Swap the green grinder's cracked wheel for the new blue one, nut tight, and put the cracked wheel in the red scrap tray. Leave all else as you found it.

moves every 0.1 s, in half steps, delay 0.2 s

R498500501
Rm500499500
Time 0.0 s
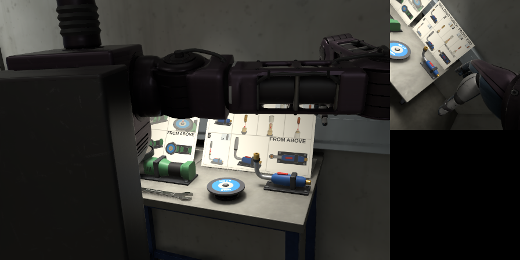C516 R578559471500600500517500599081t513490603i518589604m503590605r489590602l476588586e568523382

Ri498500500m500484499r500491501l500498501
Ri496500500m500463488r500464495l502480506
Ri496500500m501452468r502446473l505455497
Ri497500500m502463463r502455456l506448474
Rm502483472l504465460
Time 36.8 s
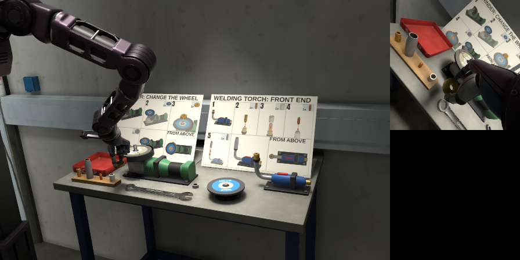C516 R425612544500600500517500598022t513515604i512562605m506538553r492534548l482534543e459521490

R497548499r500501499e477532500
R497526499t500506499i501494499r500501500
R498510501t500499500i500501500r500499500
Rt500497500i500502500r500499500
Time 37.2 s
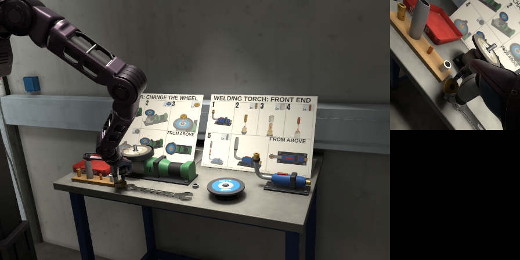C516 R425628543500600500517500598022t513515604i512562605m506538553r492534548l482534543e451533490

Rt500496500i500504500
R500498500t500492500i500509500m500499503r500500502l500500501
Rt500494500m500499506r500499503l501498502
Rt500496500m500498506r500500506l500499504
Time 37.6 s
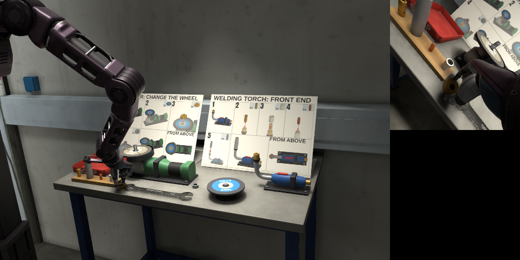C516 R424630543500600500517500598026t513512604i512564605m506538553r492534548l482534543e450534490

Ri501501500m500499506
Rl500500502
Rm500501503r500500502l500500501
Rr500500502l500500501
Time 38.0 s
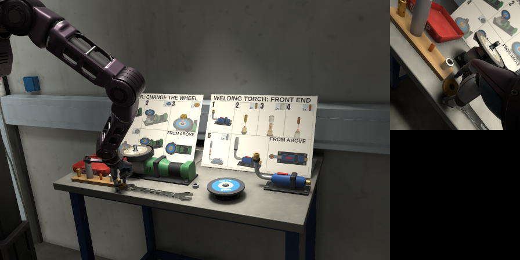C516 R425630543500600500517500598035t512507604i512572605m506536559r492534553l482533547e450533490

Rl500500501
Rl501500502
hold
R498500501l500500501
Rl500500501
hold
R498500501
hold
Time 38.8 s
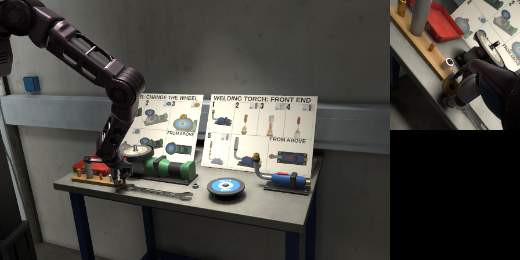C516 R425630543500600500517500598035t512506604i513571605m506537562r492534556l482533550e450534490

hold
R498470501
R498438501
R498410501
R498398501
R497408499
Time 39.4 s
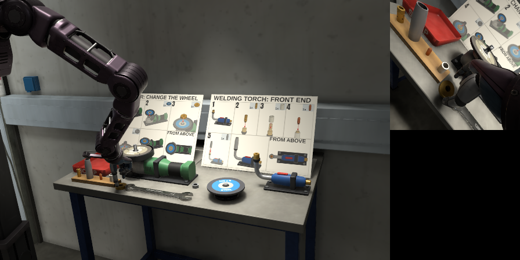C516 R425624543500600500518500598035t512506604i513571605m506537562r492534556l482533550e454529490

R497432499
R498462501
hold
hold
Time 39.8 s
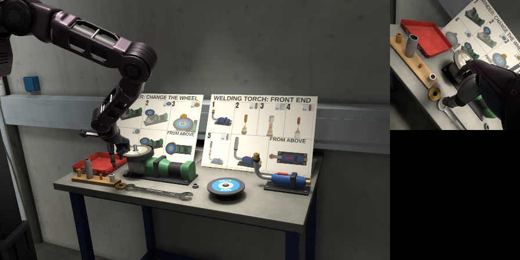C516 R425605543500600500517500598035t512506604i513571605m506537562r492534556l482533550e461517489

hold
Ri500501500m500500501
Rt500496501i501506501m499500510
Rt500490501i504510501m498510529
Rt500486499i505515499m499535540
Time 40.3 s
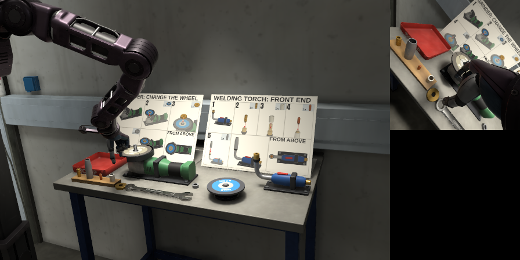C516 R425604543500600500517500598035t512506604i513572605m506537563r492534556l482533550e462516489

Rt500487498i505511498m500547533
Ri504507498m501543515
Rm501525502
Rm501511499
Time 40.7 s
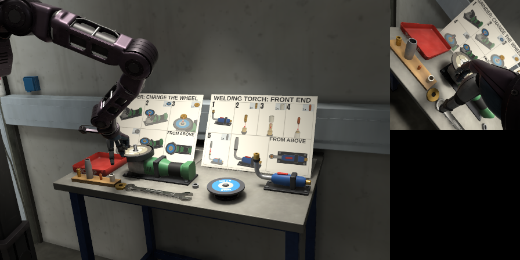C516 R425604543500600500517500598075t512492604i518587605m504573605r492534556l482533550e462516489

hold
R494490501500490488500t500511501i500484501m500488500
R487474506498472469500m500488500
R482464509494460455500t500515501i500486501m500488500
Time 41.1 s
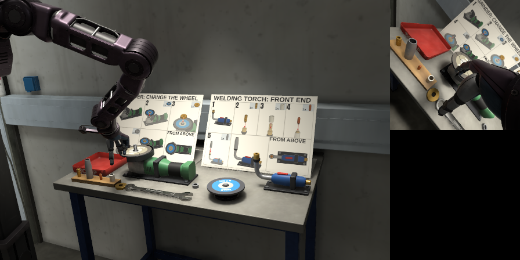C516 R425604543501600500517500599081t512490603i520588604m505589605r492534556l482533550e462516489

R479466508491458450500t500512500i500488500m500488500e494512525
R479470508490458448500t500512500i500488500m500488500e490518527
R482474509488458449500t500513500i500489500m500488500
R481480507486458450500t500512500i500489500m500488500
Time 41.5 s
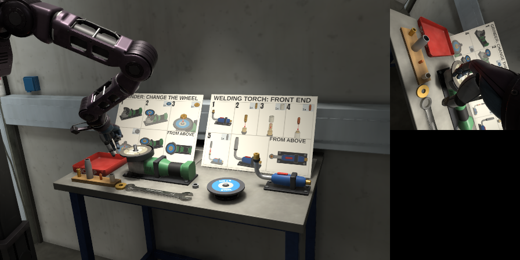C516 R422597545533594500489503599052t512506605i520569606m505573605r492534556l482533550e461517493

R483484506485458448500t500510500i500495500m500489500
R481488507486462453500t500505500i500495500m500495500e468552486
R484494508487470463500t500503500m500496500e457568440
R489498502489476469500t501503499i500497499m500497499e447568420
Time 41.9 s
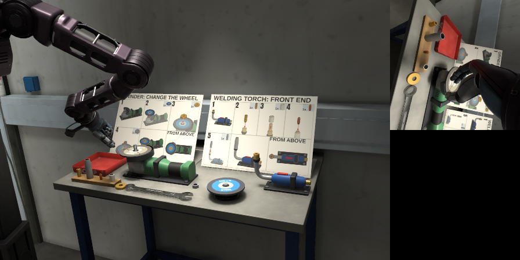C516 R420592546564576507464522591026t512519605i520557606m505558606r492534556l482533550e457523498

R493498500490478468500t500503500i500499500m500498500e442562427
R491502501486472462500t501509498i499496499m500496499r500500499l500500499e430562437
R489506504480466451500t500501500i500501500m500501500r499500500l500499500e420560445
R485510507477462446500t500499500m500501500e422552460
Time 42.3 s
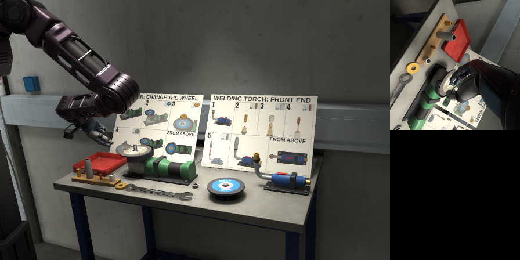C516 R418591547578561514455538581020t513523604i520555605m505555605r492534556l482533550e447537484

R485512507475462447500e434540476
R485516507474462448500e443532487
R487520506472464449500r501500500l500501500e448526491
R487526506470466450500e445526491
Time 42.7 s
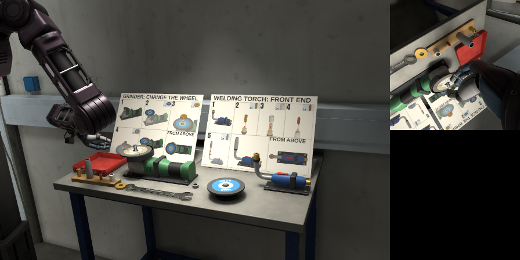C516 R416592549590532529456568559019t513524604i520555605m505556605r491534555l482532550e431548476

R487530506470468450500e443524487
R487534506467468450500e439522488
R489536504466468451500e439518488
R489540504464470452500e439516492
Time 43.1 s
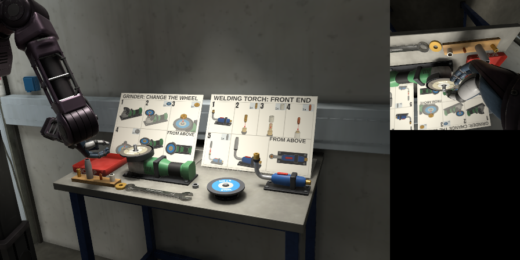C516 R414597550588507547475591533020t513523604i520556605m505556605r492534555l482533550e420553474

R491542505463472454500e440514497
R508536516475482471500e459510506
R527528530491492489500e490506518
R539520537
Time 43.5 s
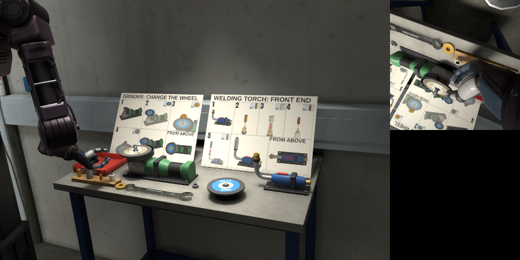C516 R413605552576493564504600506020t513523604i520556605m505556605r492534555l482533550e407557472

R541514536
R536510532
R532504530
R527502526
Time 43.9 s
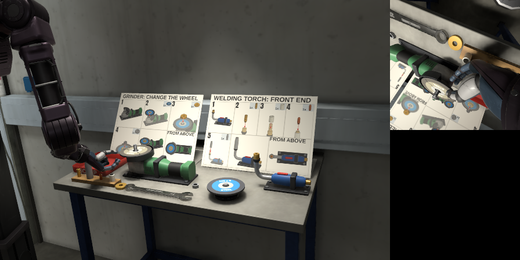C516 R421609559575492566506600505020t513523604i520556605m505556605r492534555l482533550e406558477

R524500525t500504500i500496500m500496500
R515500517
Rt500504500i500496500m500495500
R500500500t500504500i500496500m500495500
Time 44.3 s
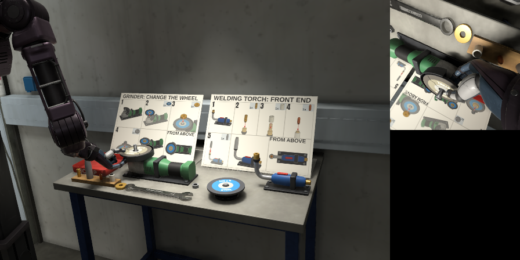C516 R426610565575493566505600505017t513525604i520554605m505554605r492534555l482533550e409558482

Ri500496500m500495500
Rt500503500i500496500m500495500
Rt500504500i500496500m500495500
Ri500495500m500501500
